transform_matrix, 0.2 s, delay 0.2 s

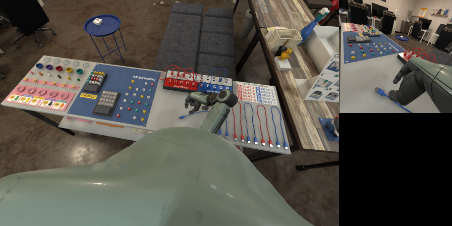R 521 -8 73, -24 28 -93, 76 64 0, 11, tips 19 35 149, 21 78 150, 8 52 90, -13 48 80. Base. Camera 92 15 801, 46 10 -88, 23 -97 0
matrix: -0.599 0.765 -0.237 0.521 0.712 0.644 0.280 -0.008 0.367 -0.001 -0.930 0.073; gripper: 0.011; thumb: 0.019 0.035 0.149; index: 0.021 0.078 0.150; middle: 0.008 0.052 0.090; ring: -0.013 0.048 0.080
base: 0.000 0.000 0.000

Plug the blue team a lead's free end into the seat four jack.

matrix: -0.533 0.770 -0.351 0.497 0.637 0.638 0.433 0.012 0.557 0.007 -0.830 0.033; thumb: 0.020 0.034 0.149; index: 0.020 0.078 0.150; ring: -0.013 0.049 0.080
